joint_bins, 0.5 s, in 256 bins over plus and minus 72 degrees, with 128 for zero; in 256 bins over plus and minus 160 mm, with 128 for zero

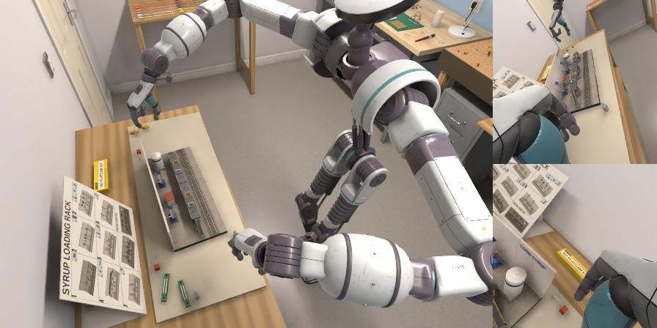R joints 113 62 -115 93 92 -38 11, 753 -365 1046, -4 6 -100, 93 37 -2, 37, tips 21 17 153, 21 95 155, 8 54 93. L joints 39 79 -25 112 106 -66 -43, 541 400 1082, 0 0 -100, -42 91 0, 51, tips 22 -22 153, 30 -93 155, 6 -94 155. Torso joints 543. Base. Camera 686 809 1958, -21 -64 -74, -95 31 -1

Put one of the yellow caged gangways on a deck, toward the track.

126 126 125 122 82 114 204 73 128 129 128 128 128 128 128 128 128 128 128 128 128 128 128 128 109 128 128 128 128 128 128 128 128 128 128 128 128 128
